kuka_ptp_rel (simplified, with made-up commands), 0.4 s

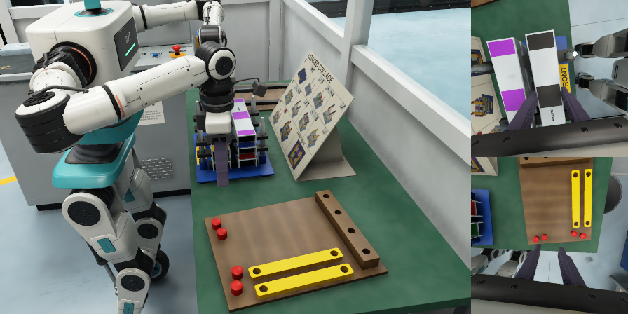R joints 107 72 -97 105 -82 98 31, 420 -380 1038, 0 0 -100, 5 -100 0, 41. L joints 94 19 -93 108 93 -87 7, 374 27 968, -1 0 -100, -99 -16 1, 56. Torso joints 397. Base. Camera 483 -1081 1539, -4 84 -55, 100 2 -4

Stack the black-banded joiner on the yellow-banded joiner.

L: PTP_REL {A1 -0.53, A2 0.03, A3 -0.37, A4 -0.08, A5 -0.63, A6 0.37, A7 -0.10}
L: GRIP(45.6)
